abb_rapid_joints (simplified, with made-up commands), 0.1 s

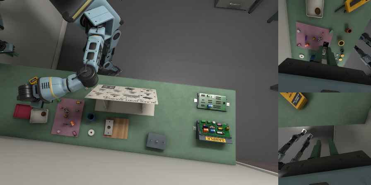R joints 121 13 -110 68 -73 80 -3, 577 -81 154, -1 -1 -100, 81 -58 0, 24. L joints 126 52 -102 79 -79 93 -20, 549 382 235, 0 0 -100, -72 -69 0, 14. Torso joints 466. Base. Camera 240 890 1302, -14 -18 -97, -77 63 0
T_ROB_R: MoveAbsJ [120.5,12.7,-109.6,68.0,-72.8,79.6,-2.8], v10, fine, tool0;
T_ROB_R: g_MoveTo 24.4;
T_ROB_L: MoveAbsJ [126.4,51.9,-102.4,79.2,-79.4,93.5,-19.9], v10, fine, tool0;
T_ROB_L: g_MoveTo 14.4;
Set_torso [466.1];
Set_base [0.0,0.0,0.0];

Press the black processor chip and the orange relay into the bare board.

T_ROB_R: MoveAbsJ [120.6,12.7,-109.6,68.2,-72.9,79.6,-2.7], v400, fine, tool0;
T_ROB_L: g_MoveTo 0.4;
Set_base [10.6,26.8,4.9];
